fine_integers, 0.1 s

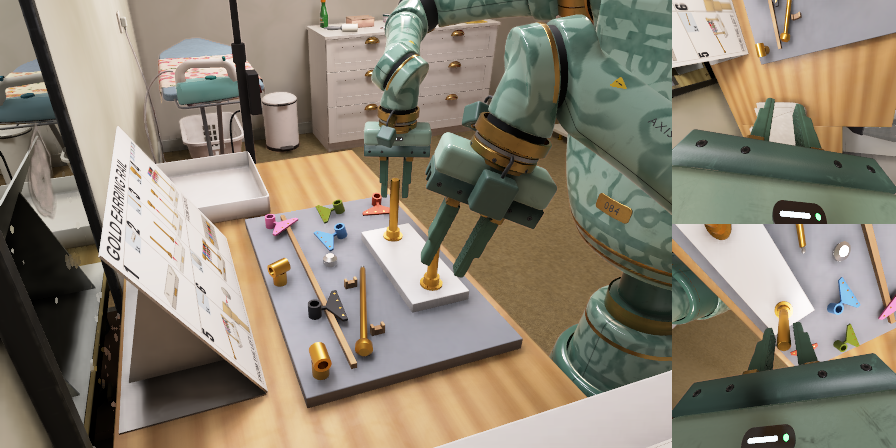R 368 -264 979, 0 0 -100, 91 -42 0, 26. L 481 89 1085, 32 -11 -94, -83 45 -34, 27. Base. Camera 732 465 1387, -28 -81 -51, -94 34 -2
36817,-26417,97911,26419,16938,0,2592,48091,8939,108480,-14879,24799,-3921,2665,0,0,0

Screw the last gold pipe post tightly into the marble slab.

36746,-26418,97884,26369,17036,12,2592,48105,8946,108475,-14884,24817,-3900,2665,5,17,1
